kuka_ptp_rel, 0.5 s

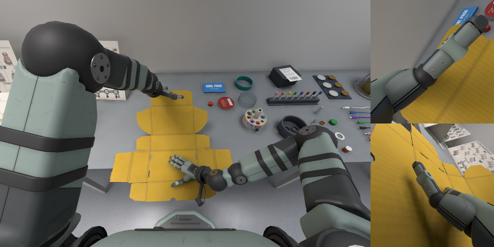R joints 76 31 46 123 -13 45 -101, 338 -2 773, 10 13 -99, 61 77 16, 64, tips 90 52 51, 23 124 78, 4 133 80, -14 123 80. L joints 131 -12 5 91 1 -6 7, 600 98 952, -6 1 -100, -99 11 6, 54, tips 103 -4 28, 19 -69 88, 4 -70 94, -11 -66 89. Torso joints 745. Base. Head 0 55. Camera 126 -1 1467, 57 0 -82, 0 -100 0

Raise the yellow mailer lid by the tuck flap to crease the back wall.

R: PTP_REL {A1 0.08, A2 0.00, A3 0.05, A4 -0.08, A5 0.20, A6 -0.14, A7 0.21}
R: GRIP(47.6)
R: SET_index({index_x -0.2, index_y -3.8, index_z 5.7})
R: SET_middle({middle_x 0.4, middle_y -11.7, middle_z 12.9})
R: SET_ring({ring_x -1.5, ring_y -0.1, ring_z 1.6})
L: PTP_REL {A1 18.76, A2 1.03, A3 5.84, A4 15.68, A5 -0.43, A6 -13.40, A7 2.62}
L: GRIP(52.9)
